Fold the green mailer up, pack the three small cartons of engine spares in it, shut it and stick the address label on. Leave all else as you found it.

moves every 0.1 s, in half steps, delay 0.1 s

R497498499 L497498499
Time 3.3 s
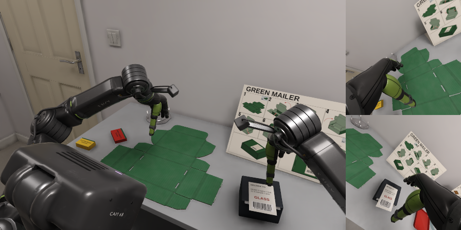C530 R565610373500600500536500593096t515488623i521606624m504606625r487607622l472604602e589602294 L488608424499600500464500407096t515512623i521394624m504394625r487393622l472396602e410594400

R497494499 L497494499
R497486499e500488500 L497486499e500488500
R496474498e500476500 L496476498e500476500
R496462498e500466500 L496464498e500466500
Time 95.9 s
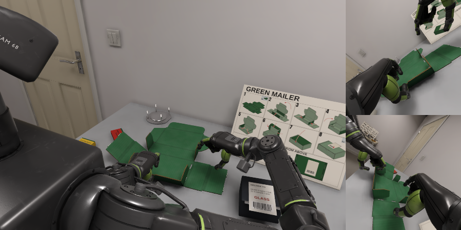C530 R532631410456584532434446553049t515503624i515590625m506544574r490540566l478539559e555607315 L484644404516589544469547417016t517474606i517431607m506456574r490460566l479461560e404640396

R503496505
R498498497499498498500
hold
hold
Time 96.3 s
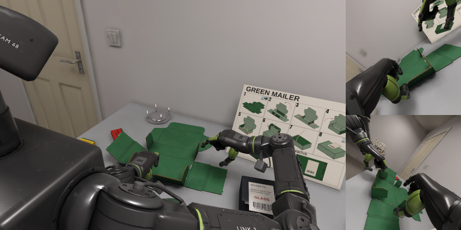C530 R534631412451582531431442544049t515503624i515590625m506544574r490540566l478539559e554607318 L483644405516589544469546417016t517474606i517431607m506456574r490460566l479461560e404640396

hold
R495498503
R493498504 L494496501
hold
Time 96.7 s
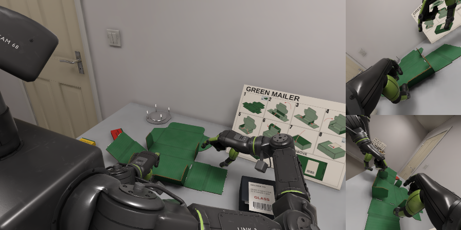C530 R534631412451582530431443545049t515503624i515590625m506544574r490540566l478539559e554607318 L484644405516589543469546417016t517474606i517431607m506456574r490460566l479461560e404640396

hold
hold
L505516509498500501500
L511534519497500502500
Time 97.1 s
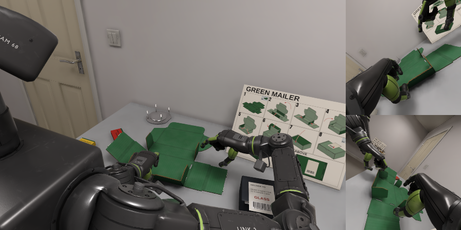C530 R533631412451582530431443545049t515503624i515590625m506544574r490540566l478539559e554607319 L484644405516589543469546417016t517474606i517431607m506456574r490460566l479461560e403640396

L514542524494500501500
L513540523494500501500
L508534518
L503528514
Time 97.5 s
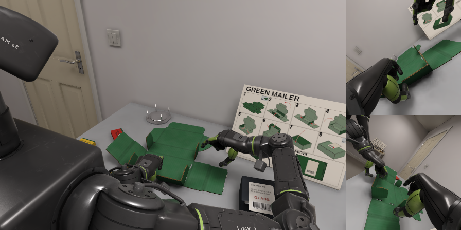C530 R534631412451582530431443545049t515503624i515590625m506544574r490540566l478539559e554607319 L487653410515591540469542415016t517474606i517431607m506456574r490460566l479461560e402641396

L500514509
hold
L499498498
Lt500495500i500504500
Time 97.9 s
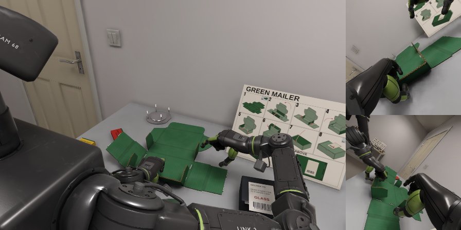C530 R534631412451582530431443545049t515503624i515590625m506544574r490540566l478539559e554607318 L488656412515591540469542415016t517474606i517431607m506456574r490460566l479461560e401641396

hold
Li500504500
Lt501498500i501505500
hold
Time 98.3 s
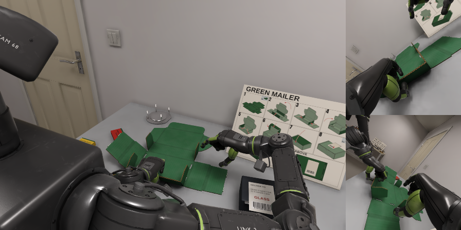C530 R534631412451582530431443545049t515503624i515590625m506544574r490540566l478539559e554607318 L488657411515591540469542415009t517470606i518435607m506456574r490460566l479461560e401641395

Lt500499500i500505500
Lt500498500i500505500
Lt500497500
Lt500497500i501505500
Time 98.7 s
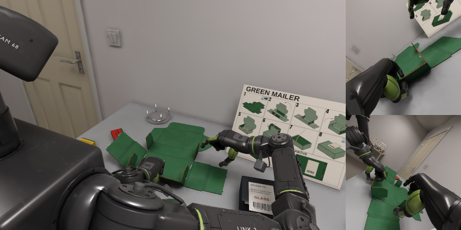C530 R534631412451582530431443545049t515503624i515590625m506544574r490540566l478539559e554607319 L488656411515591540469542415004t517468606i518441608m506456574r490460566l479461560e401641395

Lt500497500i501505500
Lt500497500i501505500
Lt500497500i500505500
Lt500497498i500503498m500500499r500500499l500500499
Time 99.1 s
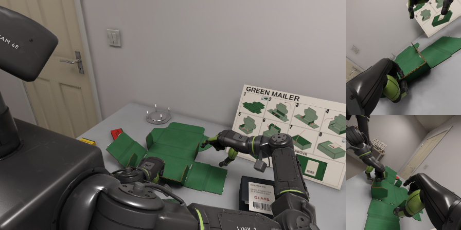C530 R534631412451582530431443545049t515503624i515590625m506544574r490540566l478539559e554607319 L488656411515591540469542415000t517465607i519446608m506456575r490460566l479461560e401641395

Lt502489493i502509493m500500497r500500497l500500497
Lt503482488i504515488l501500497
Lt503481487i504516487m500500497r500500497
Lt502479487i504518487m500500497r500500497l501499497
